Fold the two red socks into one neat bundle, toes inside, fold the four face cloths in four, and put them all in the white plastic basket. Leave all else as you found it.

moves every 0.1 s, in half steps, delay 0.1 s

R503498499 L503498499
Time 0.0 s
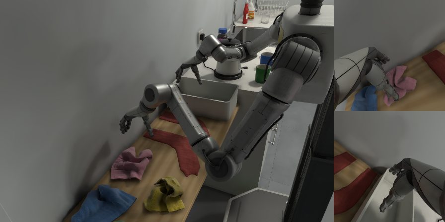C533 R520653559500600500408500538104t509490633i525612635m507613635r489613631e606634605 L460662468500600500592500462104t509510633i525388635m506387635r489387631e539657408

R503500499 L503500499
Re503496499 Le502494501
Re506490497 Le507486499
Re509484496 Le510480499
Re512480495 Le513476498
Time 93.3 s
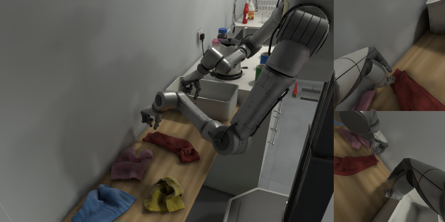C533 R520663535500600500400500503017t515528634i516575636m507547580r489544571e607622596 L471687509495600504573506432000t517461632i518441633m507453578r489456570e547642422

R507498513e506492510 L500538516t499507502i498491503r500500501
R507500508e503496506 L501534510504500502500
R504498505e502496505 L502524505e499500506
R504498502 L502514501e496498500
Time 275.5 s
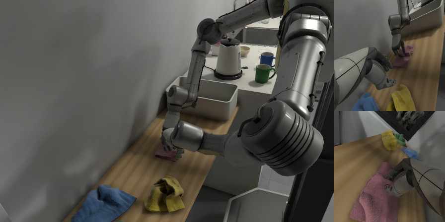C533 R496699491499600496461496408010t517542632i524567635m507569635r489565631e547590564 L497663434494598516537518409032t515474634i525425635m506425635r489425631e546573338

Rt499504499i500496499m500497500
Rt500510497i500493498m500495499
Rt500509497
Rt500512496i499492497m499494498r500499500
Rt502520491i498487495m499492497
Rt502522490i498486495m499491497
R504504502t502523490i498485495
Rt502523490m500491497r500499500
Rt502523489i499484494m500491497
Rt502524489m500490497r500498500
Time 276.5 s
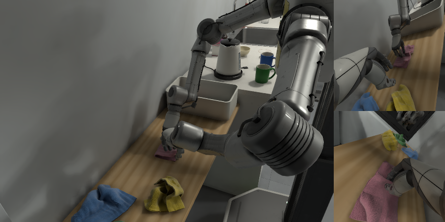C533 R495699491499600496461496408004t518545632i525564634m507567635r489562631e547590564 L497663434494598516537518409032t515474634i525425635m506425635r489425631e546573338

Rt502524488
Rt502524488i497483494r500498500
Rt502524488m499489496
Rt502525488
Rt502525488r500499500
Rt503526488i498483493m500489496
Rt503526488r500499500
Rt503526488
Rt503526487
Rt503526487i498482493r500499500
R504504502t503526487
R505498503t503526487
R505492503t503526487
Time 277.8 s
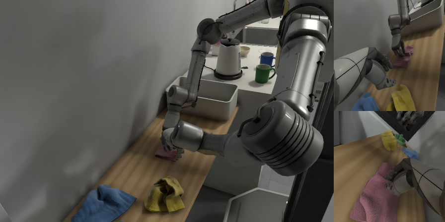C533 R495699491499600496461496408004t518545632i525564635m506567636r489561632e547589564 L497663434494598516537518409032t515474634i525425635m506425635r489425631e546573338

R504482502t503526487m500488495r500499500
R504470500502498501500t503526487
R504462500t503526487
R504460500t503526487r500498499
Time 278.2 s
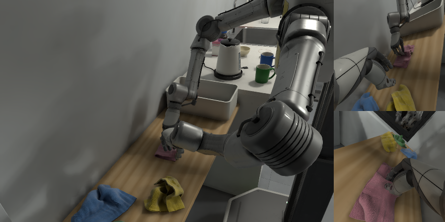C533 R496694492498600497462496408004t518545632i525563635m507566635r489561632e546585566 L497663434494598516537518409032t515474634i525425635m506425635r489425631e546572338

R502458501t503527487
R502460501t503527487
R502460501501500498500t503527487
R504460500t503527487
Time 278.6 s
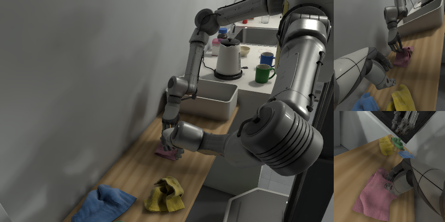C533 R496686492498600497462496408003t518545632i525564635m507566635r489560631e545580568 L497663434494598516537518409032t515474634i525425635m506425635r489425631e546572338

R504458500t503527487
R505460503t503527487
R504460505503500499500t503527487i497482493
R504460505t503527487
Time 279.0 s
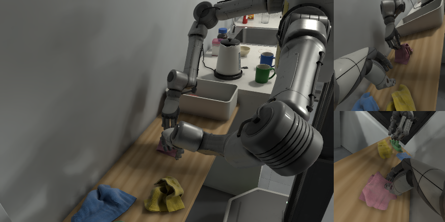C533 R496677492499600498462498408003t518545632i525564635m507566635r489560631e543570570 L497663434494598516537518409032t515474634i525425635m506425635r489425631e546573338

R505460503501502498500t503527486
R507460504501502498500t503527486i497481492m499488495
R506460506503502499500t503527486r500498500
R506460506t503527486
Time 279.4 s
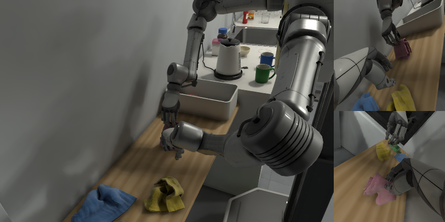C533 R497669493500600499461499408003t518545633i526563635m506566635r489560632e542561572 L497664434494598516537518409032t515474634i525425635m506425635r489425631e546573338

R506464506501502498500t503527486
R506468506501502498500t503527486
R506474506t503528486
R507480504t503528486
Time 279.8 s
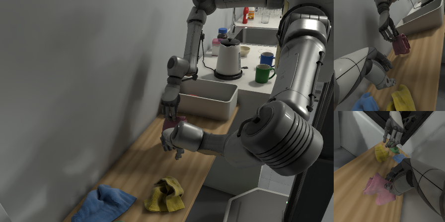C533 R497663493500600500459500409003t518545633i526563635m506566636r489559632e542555573 L497664434494598516537518409032t515474634i525425635m506425635r489425631e546573338

R504488502500502500500t503528486
Rt503528486
R504498502500500500500t503528486
Rt503528486
Rt503528486
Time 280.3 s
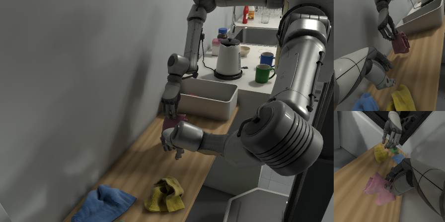C533 R497661494500600500459500409003t518545633i526563635m506566636r489559632e542554573 L497664434494598516537518409032t515474634i525425635m506425635r489425631e546573338

Rt503528486
Rt503528486
Rt503528486
Rt503528486
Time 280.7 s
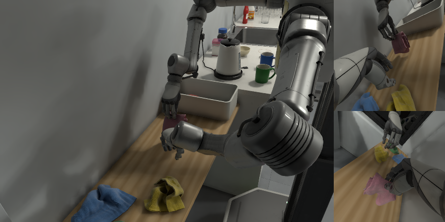C533 R497661494500600500459500409003t518545633i526563635m506566636r489559632e542554573 L497663434494598516537518409032t515474634i525425635m506425635r489425631e546573338

Rt503528486
Rt503528486
Rt503528486
Rt503528486
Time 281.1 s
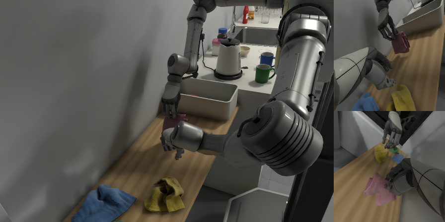C533 R497661494500600500459500409003t518545633i526563635m506566636r489559632e542554573 L497664434494598516537518409032t515474634i525425635m506425635r489425631e546573338

Rt503528486
Rt503528486
Rt503528486
Rt503528486
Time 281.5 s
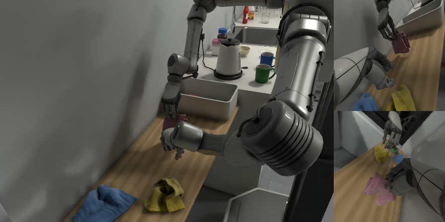C533 R497661494500600500459500409003t518545633i526563635m506566636r489559632e542554573 L497664434494598516537518409032t515474634i525425635m506425635r489425631e546573338

Rt503528486
Rt503528486
R504494502t503528486
R506484506500504500500t503528486
R510468510500508500500t503528486
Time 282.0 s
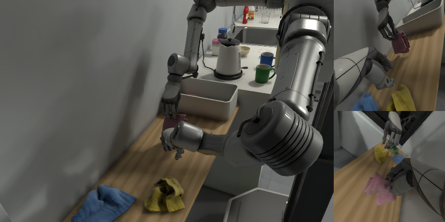C533 R498660494500600500458501409003t518545633i526563635m506566636r489559632e543553574 L497664434494598516537518409032t515474634i525425635m506425635r489425631e546573338

R515454518500510500500t503528486
R519446524502514501500t503528486
R520440527501516498500t503528486
R520438529501518498500t503528486
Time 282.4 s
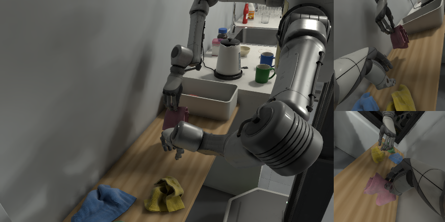C533 R501650498500600501449501414003t518545633i526563635m506566636r489559632e547546581 L497663434494598516537518409032t515474634i525425635m506425635r489425631e546573338

R521440532501520498500t503528486
R522446535503522499500t503528486
R524452536503522499500t503528486
R525458537501522498500t503528486
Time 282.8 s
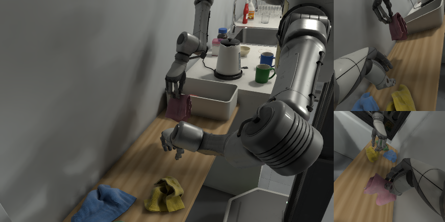C533 R505638505501600502437502423003t518545633i526563635m506566636r489559632e553538590 L497664434494598516537518409032t515474634i525425635m506425635r489425631e546573338

R525466541501522498500t503528486e528474529
R524472543504524497500t503528486e528478529
R524478543504526497500t503528486e528486529
R527484547502528496500t503528486e532490533
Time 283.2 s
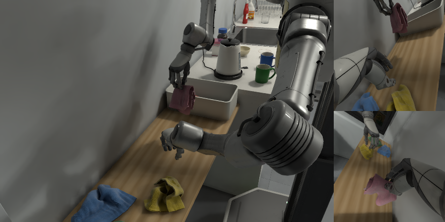C533 R509632514503600503424504435003t518545633i527563635m506565635r489559632e560535597 L497664434494598516537518409032t515474634i525425635m506425635r489425631e546572338

R527484551502528496500t503528486
R529484555503530495500t503528486
R530486558503532495500t503528486
R529488559503534495500t503528486
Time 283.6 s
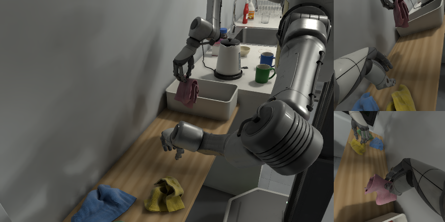C533 R515629525507600503412507453002t518545633i527562635m506565635r489558632e568533605 L497664434494598516537518409032t515474634i525425635m506425635r489425631e546572338

R530488562503534495500t503528486m500488495e539484528
R530490562503532495500t503527486
R530492562503532495500t503527486
R533494561503534495500t503528486
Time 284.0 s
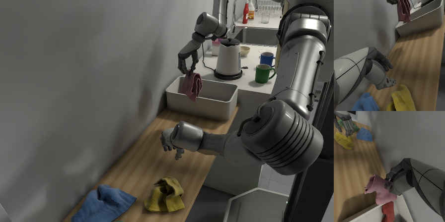C533 R521627538511599502404511476002t518545633i527562635m507565635r489558632e578531612 L497664434494598516537518409032t515474634i525425635m506425635r489425631e546572338

R534494559503532495500t503528486
R534498559503530495500t503528486e539490521
R533502561500530496500t503528486r500499500e543494521
R534504562499532497500t503527486e546500521
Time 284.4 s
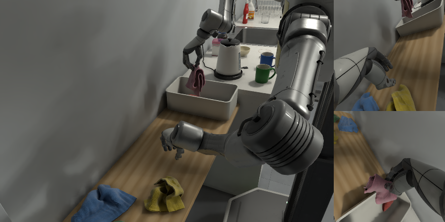C533 R528627550514599500401514498002t518546633i527562635m507565635r489558632e587530617 L497663434494598516537518409032t515474634i525425635m506425635r489425631e546572338

R538510564500532496500t503527486
R540516565502532496500t503527486
R541522563501532498500t503527486
R539524558499530497500t503527486
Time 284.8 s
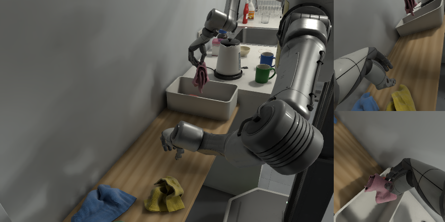C533 R535630561516599497403516519002t518546632i527562635m507565635r489557632e596531621 L497663434494598516537518409032t515474634i525425635m506425635r489425631e546572338

R538526548499526497500t503527486
R534528534501520498500t503527486
R531530519503516499500t503527486e510518508
R531532506503512499500t503527486
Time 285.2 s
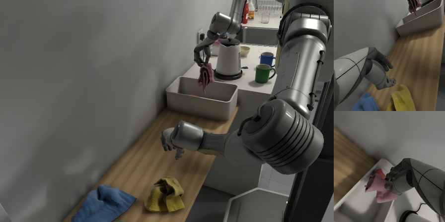C533 R542636571516598493408517536001t518546632i527562635m507565635r489557632e605537625 L497663434494598516537518409032t515474634i525425635m506425635r489425631e546572338

R534536496502508501500t503527486
R540540490500506500500t503527486
R547544489502506501500t503527486
R551546487501506503500t503527486
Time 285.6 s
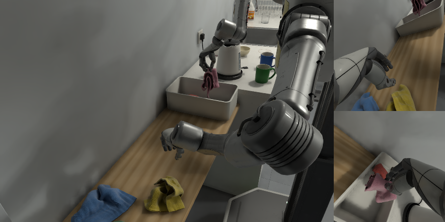C533 R550645569516599494410517541001t518546632i527562635m507565635r489557632e606545626 L497663434494598516537518409032t515474634i525425635m506425635r489425631e546572338

R553548483501504503500t503527486e504554505
R553548483501504503500t503527486e504552502 Le497500501
R549546481502502505500t503527486e503554499
R546542482503502506500t503527486
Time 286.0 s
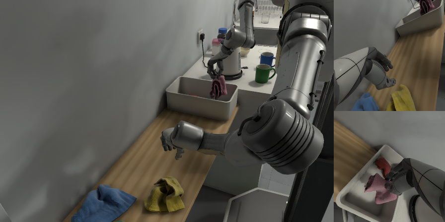C533 R560655565513599494411514544001t518546632i527562635m507565635r489557632e608556627 L497664434494598516537518409032t515474634i525425635m506425635r489425631e546573338

R544536483504500509500t503527486
R538532484504500509500t503527486
R531524490504500509500t503527486
R520514493t503527486e514532499
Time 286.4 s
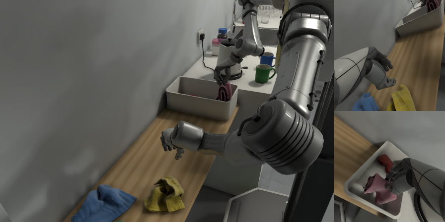C533 R567662562506600498410507544001t518546632i527562635m507565636r489557632e610568626 L497663434494598516537518409032t515474634i525425635m506425635r489425631e546572338

R509506496501500503500t503527486
R504500497t503527486
R503498499t503527486
Rt503527486
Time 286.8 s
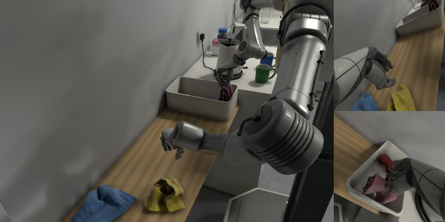C533 R568663562505600498410506544001t518546632i527562635m507565636r489557632e612570626 L497663434494598516537518409032t515474634i525425635m506425635r489425631e546572338

Rt503527486
Rt503527486
Rt503527486
Rt503527486
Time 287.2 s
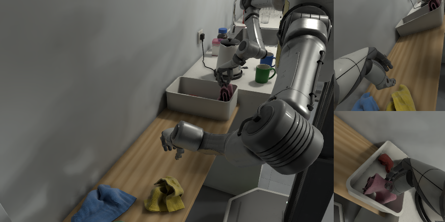C533 R568663562505600498410506544001t518546632i527562635m507565636r489557632e612570626 L497663434494598516537518409032t515474634i525425635m506425635r489425631e546572338

Rt503527486
Rt503527486
Rt503527486
Rt503527486
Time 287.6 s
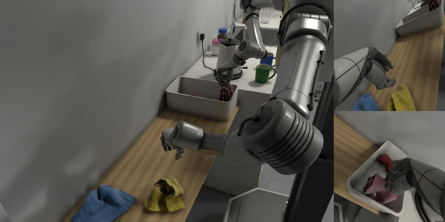C533 R568663562505600498410506544001t518546632i527562635m507565636r489557632e612570626 L497663434494598516537518409032t515474634i525425635m506425635r489425631e546572338

Rt503527486
R502502501t503527486
R502508501t503527486
R503516499t503527486
R501524498499502502500t503527486
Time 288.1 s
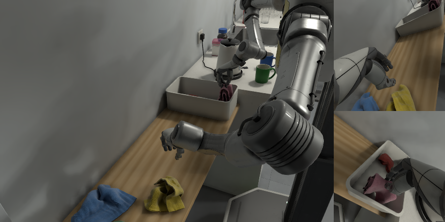C533 R568664562505600498410506544001t518546632i527562635m507565636r489557632e612571626 L497663434494598516537518409032t515474634i525425635m506425635r489425631e546572338

R500528500t503527486
R500526500t503527486
R499522502498500499500t503527486
R499516502t503527486
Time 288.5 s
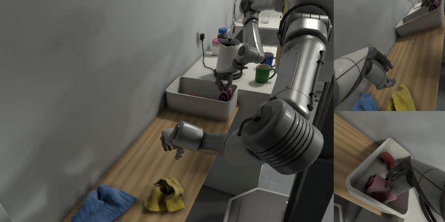C533 R568670562505600497411506544001t518546632i527562635m507565636r489557632e611575625 L497663434494598516537518409032t515474634i525425635m506425635r489425631e546572338

R499510502498502495500t503527486e487494499
R496506503496502491500t503527486e482486499
R493502505493500487500t503527486
R490500506493500484500t503527486
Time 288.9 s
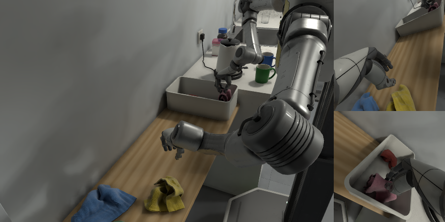C533 R567672562511599494411513544001t518546632i527562635m507565635r489557632e609573625 L497664434494598516537518409032t515474634i525425635m506425635r489425631e546573338

R487500507492500482500t503527486
R486502508491500479500t503527486
R484500509490500481500t503527486
R484500509490500481500t503527486
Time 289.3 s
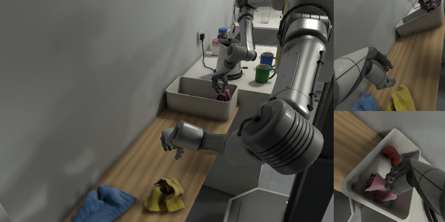C533 R564672564525596487414528543001t518546632i527562635m507564635r489557632e605566625 L497663434494598516537518409032t515474634i525425635m506425635r489425631e546573338

R484504509492500482500t503527486e467470493
R484508509494500485500t503527486e464474491
R484512509493500487500t503527486
R483516511493500487500t503527486
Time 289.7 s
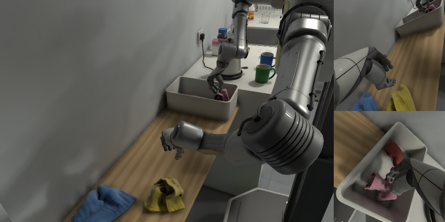C533 R561674565536592482418540541001t518546632i527562635m507564635r489557632e599561624 L497664434494598516537518409032t515474634i525425635m506425635r489425631e546572338

R481516510495500488500t503528486
R482516508495500488500t503528487
R484514507496500491500t503528486
R489510508498500495500t503528486m499489496
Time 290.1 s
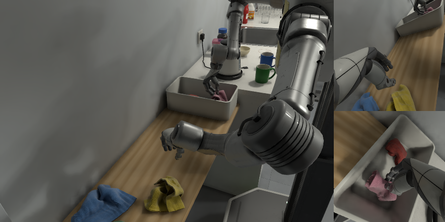C533 R557678567543587478422549539001t518546633i527562635m507564635r489557632e593560622 L497664434494598516537518409032t515474634i525425635m506425635r489425631e546572338

R493506505499500497500t503528486i495481493
Rt503528486
Rt503528485i495481492m499488495r500499500
Rt503529485
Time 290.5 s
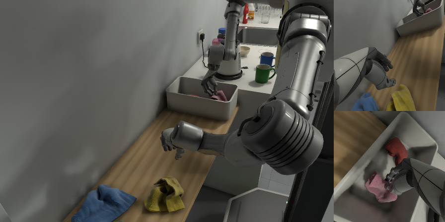C533 R556679568545587478422550539001t518545633i525562636m506563635r489557632e591560621 L497663434494598516537518409032t515474634i525425635m506425635r489425631e546572338

Rt503530485i496481491
Rt503530485
Rt503530485
Rt503530485
Rt503530485
Rt503530485
R498500504501500503500t503530485
R493502505t503529485
